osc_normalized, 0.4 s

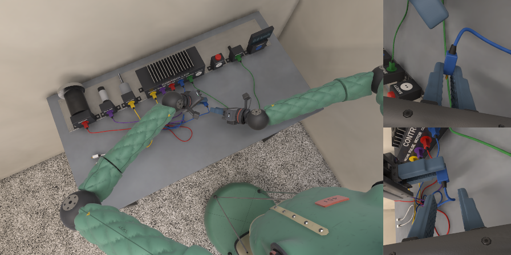R 605 -18 99, 69 50 -52, -2 -71 -71, 31. L 674 6 83, -1 -71 -70, 1 70 -71, 12. Base. Camera 320 257 1141, 24 -13 -96, -45 -89 1

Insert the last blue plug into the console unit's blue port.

[0.000, 0.000, 0.000, 0.000, 0.000, 0.000, 0.44, 0.001, 0.009, -0.003, 0.000, 0.000, 0.000, 1.00, 0.000, 0.000, 0.000]
